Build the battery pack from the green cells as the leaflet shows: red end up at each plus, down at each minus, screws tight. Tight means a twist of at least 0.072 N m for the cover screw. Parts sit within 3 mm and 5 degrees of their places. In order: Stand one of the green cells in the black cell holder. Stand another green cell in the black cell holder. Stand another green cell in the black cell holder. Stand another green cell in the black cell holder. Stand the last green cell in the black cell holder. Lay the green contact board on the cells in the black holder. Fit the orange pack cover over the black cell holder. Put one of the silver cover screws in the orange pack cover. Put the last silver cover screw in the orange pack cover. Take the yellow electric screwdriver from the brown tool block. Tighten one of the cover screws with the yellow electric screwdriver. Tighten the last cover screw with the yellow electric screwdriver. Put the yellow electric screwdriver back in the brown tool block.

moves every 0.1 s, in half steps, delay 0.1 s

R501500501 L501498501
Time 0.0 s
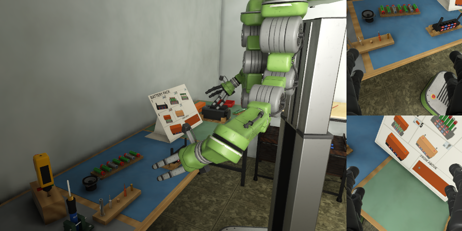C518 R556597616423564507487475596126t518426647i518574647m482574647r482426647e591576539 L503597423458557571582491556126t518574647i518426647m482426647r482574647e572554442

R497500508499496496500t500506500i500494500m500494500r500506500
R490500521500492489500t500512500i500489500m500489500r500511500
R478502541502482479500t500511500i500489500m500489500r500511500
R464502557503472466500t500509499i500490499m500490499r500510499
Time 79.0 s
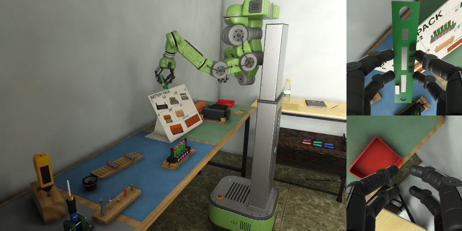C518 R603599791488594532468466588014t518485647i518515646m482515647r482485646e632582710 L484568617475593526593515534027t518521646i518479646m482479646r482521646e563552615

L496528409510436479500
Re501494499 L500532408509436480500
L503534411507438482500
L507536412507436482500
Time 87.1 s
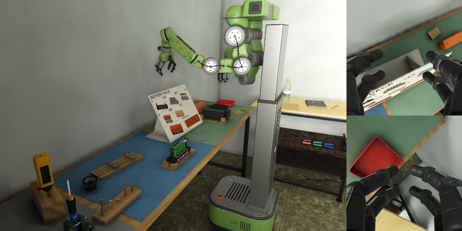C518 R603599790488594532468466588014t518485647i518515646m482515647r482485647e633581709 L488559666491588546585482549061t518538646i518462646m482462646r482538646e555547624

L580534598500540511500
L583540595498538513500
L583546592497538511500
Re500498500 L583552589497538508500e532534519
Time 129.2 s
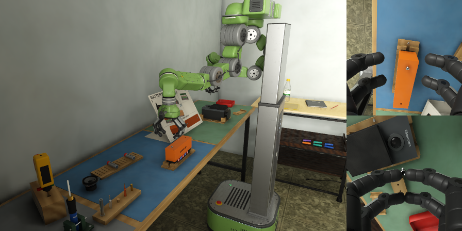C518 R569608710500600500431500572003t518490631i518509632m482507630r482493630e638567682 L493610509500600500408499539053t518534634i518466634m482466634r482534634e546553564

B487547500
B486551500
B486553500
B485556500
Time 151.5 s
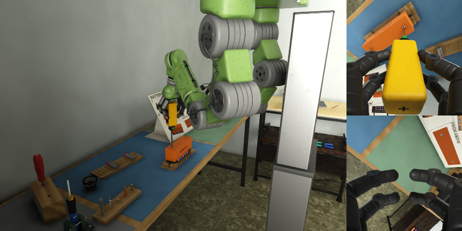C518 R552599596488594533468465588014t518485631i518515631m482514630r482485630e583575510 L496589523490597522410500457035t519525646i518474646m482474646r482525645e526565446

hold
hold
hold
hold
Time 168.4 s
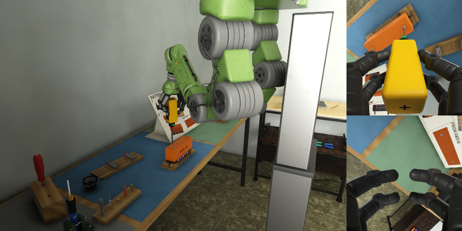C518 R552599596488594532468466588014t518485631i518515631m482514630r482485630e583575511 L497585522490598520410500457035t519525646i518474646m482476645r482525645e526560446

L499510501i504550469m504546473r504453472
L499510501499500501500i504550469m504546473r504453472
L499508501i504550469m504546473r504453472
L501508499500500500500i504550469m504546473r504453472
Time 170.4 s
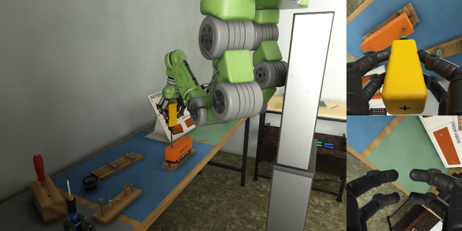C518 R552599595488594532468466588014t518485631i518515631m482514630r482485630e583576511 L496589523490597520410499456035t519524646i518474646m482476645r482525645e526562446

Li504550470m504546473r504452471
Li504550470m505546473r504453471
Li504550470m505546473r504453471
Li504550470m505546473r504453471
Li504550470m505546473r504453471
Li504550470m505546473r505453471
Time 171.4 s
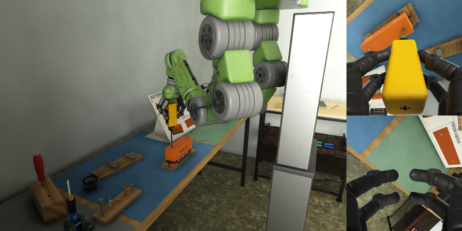C518 R552599596488594532468466588014t518485631i518515631m482514630r482485630e583576511 L496589523490597520410499456035t519525646i518474646m482476645r482525645e526562446

L500502497i505550470m505546473r505453471
L501498496500496500500i505550469m505546473r505453471
L503498497500480500500i505550469m505546473r505453471
L503498497500476500500i505550469m505546473r505453471
L503496497500484500500i505550469m505546473r505453471
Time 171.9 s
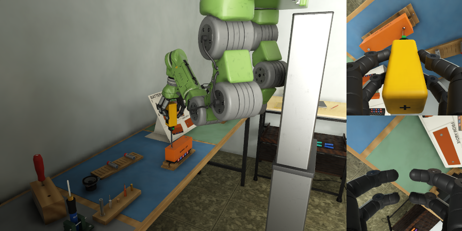C518 R552600596488594532468466588014t518485631i518515631m482514630r482485630e583576511 L496589523489598519413499451035t519525646i518474646m482476645r482525645e527562446

L503492497i505550469m505546473r505453471
L501486499i505550469m505546473r505453471
L500482497i505550469m505546473r505453471
L497480494i505550469m505546473r505453471
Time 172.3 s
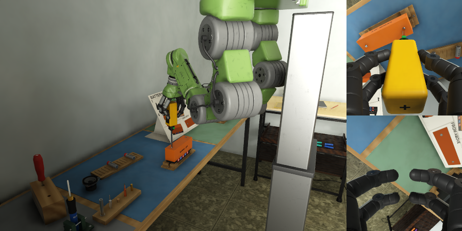C518 R552599596488594532468466588014t518485631i518515631m482514630r482485630e583576511 L496588523488598518417499445035t519525646i518474646m482476645r482525645e527560446

L489478486500496500500i505550469m505546473r505453471
L471474473500488503500i505550469m505546473r505453471
L447472454500478503500i505550469m505546473r505453471
L425476437500470503500i505550469m505546473r505453471
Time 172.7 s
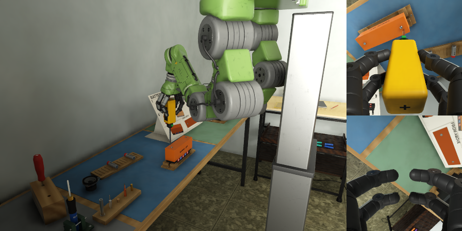C518 R552599596488594532468466588014t518485631i518515631m482514630r482485630e583575511 L493584521486598517418499442035t519525646i518474646m482476645r482525645e526558445

Re500498500 L409484424500464503500i505550469m505546473r505453471e486502477
L404488418501460504500t497467485i505550469m505546473r505453471
L404490418501458504500i505550469m505546473r505453471
L405492416501456504500i505550469m505546473r505453471
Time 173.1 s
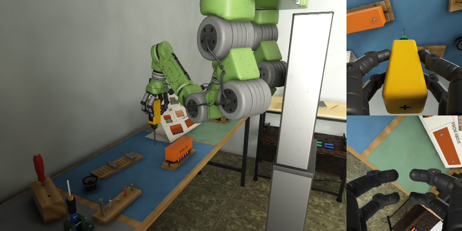C518 R552599596488594532468466588014t518485631i518515631m482514630r482485630e583575511 L476581507481597514435498424035t519525646i518474646m482476645r482525645e524558441

L405494416501456504500i505550469m505546473r505453471
L404496418500456503500i505550469m505547473r505453471
L404498418500456503500i505550469m505547473r505453471
L404502418501454501500i505550469m505547473r505453471
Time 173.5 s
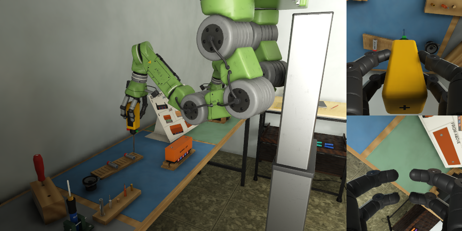C518 R552599596488594532468466588014t518485631i518515631m482514630r482485630e583575511 L456580490476597508461498408035t518525646i518474646m482475645r482525645e519557438

L402504416501454501500i505550469m505547473r505453471
L401506418501454501500i505550469m505547473r505453471
L402506419501454501500i505550469m505547473r505453471
L404508421501452501500i505550469m505547473r505453471
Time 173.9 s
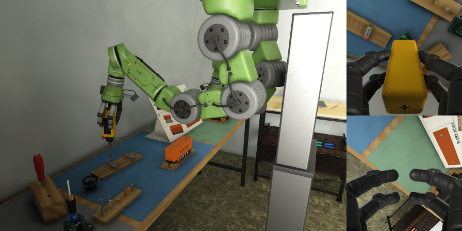C518 R552599596488594532468466588014t518485631i518515631m482514630r482485630e583575511 L435582473475597501492499400035t518525646i518474646m482475645r482525645e511556438

L402510422501452501500t499466485i505550469m505547473r505453471
L401512421500452500500i505550469m505547473r505453471
L399512422500454500500i505550469m505547473r505453471
L398512423500454500500i505550469m505547473r505453471
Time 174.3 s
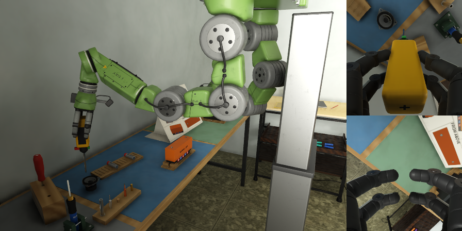C518 R552599596488594532468466588014t518485631i518515631m482514630r482485630e583575511 L418584459476597495521500402035t518525646i518474646m482475645r482525645e497553437

L404514429500456500500i505550469m505547473r505453471
L415514438500462500500i505550469m505547473r505453471
L434514452500472500500i505550469m505547473r505453471
L458512471500482500500i505550469m505547473r505453471
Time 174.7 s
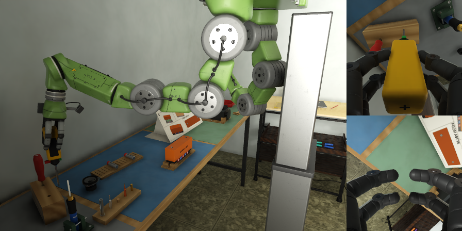C518 R552599595488594532467466588014t518485631i518515631m482514630r482485630e583575511 L395589442482598488553499415035t518525646i518474646m482475645r482525645e480546435

L482508487500490503500i505550469m505547473r505453471
L496500499i505550469m505547473r505453471
Li505550469m505547473r505453471
Li505550469m505547473r505453471
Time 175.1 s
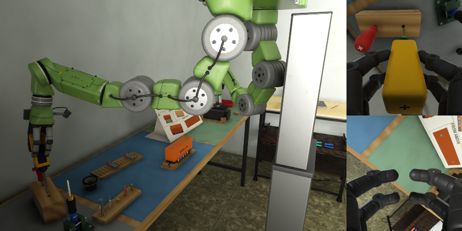C518 R552599595488594532468466588014t518485631i518515631m482514630r482485630e583575511 L389591437483598486561499420035t518525646i518474646m482475645r482525645e475544434

Li505550469m505547473r505453471
Li505550469m505546473r505453471
Li505550469m505546473r505453471
L503496503i505550469m505547473r505453471
Li505550469m505547473r505453471e491510503
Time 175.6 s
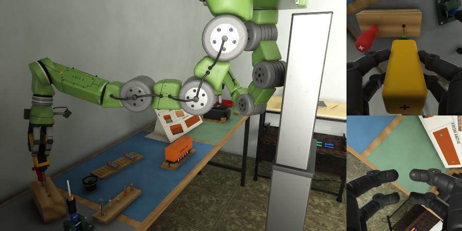C518 R552599595488594532468466588014t518485631i518515631m482514630r482485630e583575511 L389591438483598486560500420035t518525646i518474646m482475645r482525645e475544434

Li505550469m505546473r505453471
Li505550469m505546473r505453471
L503496500500500500500i505550469m505546473r505453471
Li505550469m505547473r505453471
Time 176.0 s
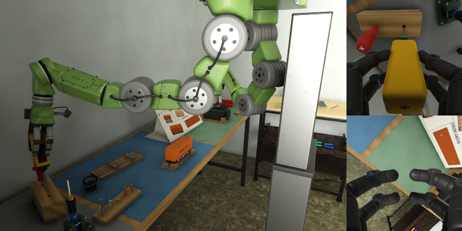C518 R552599595488594532468466588014t518485631i518515631m482514630r482485630e583575511 L389591438483598486560499420035t518525646i518474646m482475645r482525645e475545434

L503498500i505550469m505547473r505453471
L504502501500498500500i505550469m505546473r505453471
L506510500i505550469m505546473r505453471
L506518500500496500500i505550469m505546473r505453471
L504528499i505550469m505546473r505453471
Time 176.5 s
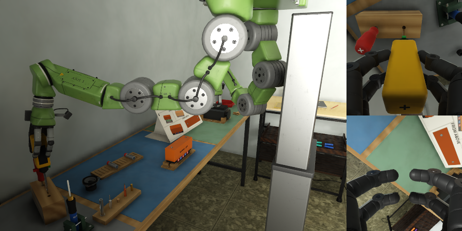C518 R552599595488594532468466588014t518485631i518515631m482514630r482485630e583575511 L389593438483598486561499421035t518525646i518474646m482475645r482525645e475546434

L503536500i505550469m505546473r505453471
L503544500i505550469m505546473r505453471
L506554500i505550469m505547473r505453471
L507570499t500465482i500549471r500453473
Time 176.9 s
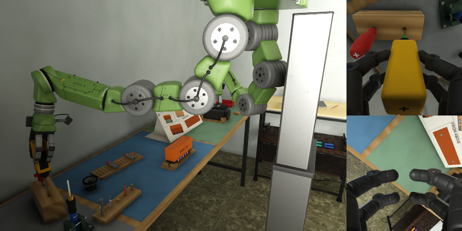C518 R552599595488594532468466588014t518485631i518515631m482514630r482485630e583575511 L389597438482597486562500422035t518525646i518474646m482475645r482525645e475548434

L504586499
L494538497
L501516499
L507498499
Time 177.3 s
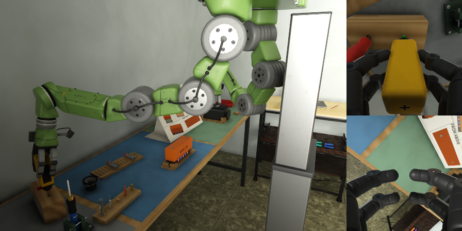C518 R551599595489594532467466588014t518485631i518515631m482514630r482485630e583575511 L389610438484598486562499422035t520525646i518474646m482476645r482525645e476552434

hold
hold
hold
hold
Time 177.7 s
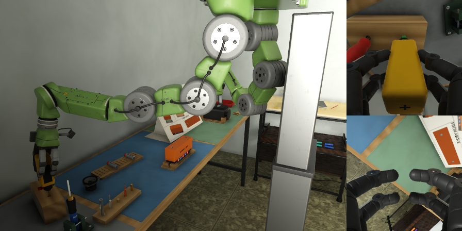C518 R552599595488594532468466588014t518485631i518515631m482514630r482485630e583575510 L390610438483598486562500422035t520525646i518474646m482476645r482525645e476553434

hold
L501498499t499479493i500531488m500528489r500471489
Lt500498500i500503500m500503500r500497500
Lt500501500i500499500m500499500r500501500
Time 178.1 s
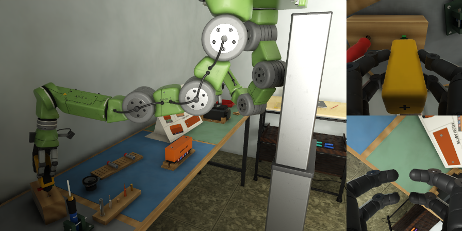C518 R552599595488594532467466588014t518485631i518515631m482514630r482485630e583575511 L389611438483598486562499422035t520525646i518474646m482475645r482525645e476553434

Re499498501 Lt500501500i500499500e497506503
Lt500501499i500499499m500499499r500501499
Lt500502500i500499500m500499500
L503498500t499508500i500493500m500492500r500508500
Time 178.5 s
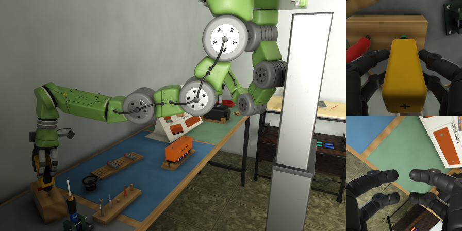C518 R552599595488594532468466588014t518485631i518515631m482514630r482485630e583575511 L389610438483598486562499422041t520528646i518471646m482472646r482528646e476554434

Lt499509500i500493500m500491500r500509500
Lt499506500m500493501r500507501
hold
L503492500
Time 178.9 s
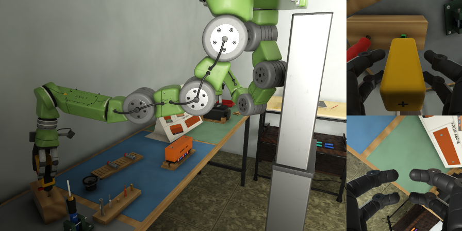C518 R552599595488594532468466588014t518485631i518515631m482514630r482485630e583575510 L390610438483598486562499422056t519536646i518464646m482464646r482536646e476554434

L503478500
L503456500
L503432500
L511418497t500506500i500495500m500495500r500505500
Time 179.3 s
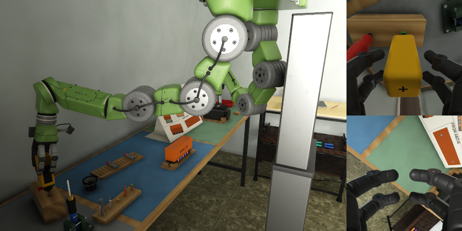C518 R552599595488594532468466588014t518485631i518515631m482514630r482485630e583575510 L390604438483598486562499422057t519536646i518464646m482464647r482537647e476552434

L530420496t500511500i500489500m500489500r500510500
L551438495t500510500r500510500
L571454493
L574470493
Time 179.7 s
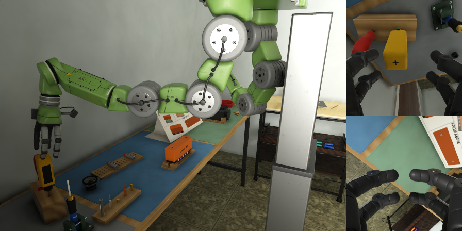C518 R552599595488594532468466588014t518485631i518515631m482514630r482485630e583575510 L396590438483597486562500421076t519546646i518454647m482454647r482545647e480548434

L560480493
L537490495m500499500
L517496497
hold
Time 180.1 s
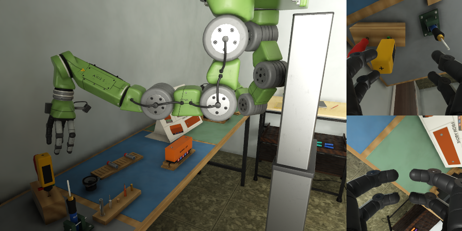C518 R552599595488594532468466588014t518485631i518515631m482514630r482485630e583575511 L407586437483597486562500421078t519547646i518453646m482453647r482547647e489550432

hold
hold
hold
hold
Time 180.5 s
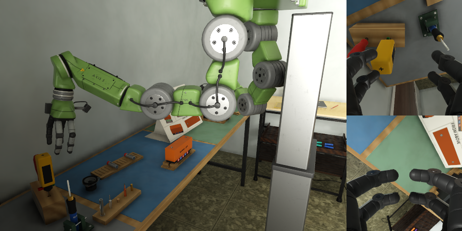C518 R552599595488594532467466588014t518485631i518515631m482514630r482485630e583575511 L407586437483598486562499422078t519547646i518453646m482453647r482547647e489550432

L504500499
L503500497
hold
hold
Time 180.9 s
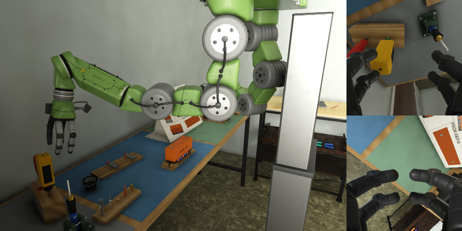C518 R552599595488594532468466588014t518485631i518515631m482514630r482485630e583575511 L407586436483598486562499422078t519547646i518453646m482453647r482547647e490550432

hold
hold
hold
hold
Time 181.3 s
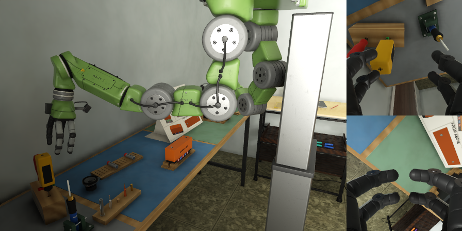C518 R552599595488594532468466588014t518485631i518515631m482514630r482485630e583575511 L407586436483598486562499422078t519547646i518453646m482453647r482547647e490550432

hold
hold
hold
hold
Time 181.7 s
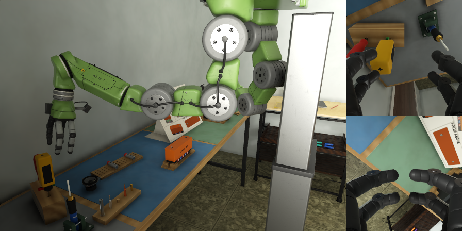C518 R552599595488594532468466588014t518485631i518515631m482514630r482485630e583575511 L407586436483598486562499422078t519547646i518453646m482453647r482547647e490550432

done
